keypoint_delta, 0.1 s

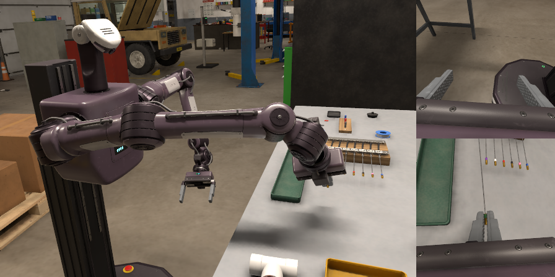R 281 414 787, 42 73 54, 91 -28 -32, 5. L -82 689 1204, -15 47 -87, -97 10 23, 110. Camera 1343, -2 34 94, 100 5 0

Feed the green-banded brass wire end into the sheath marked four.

R501502500503498500495501502 L500500500500500500500500500
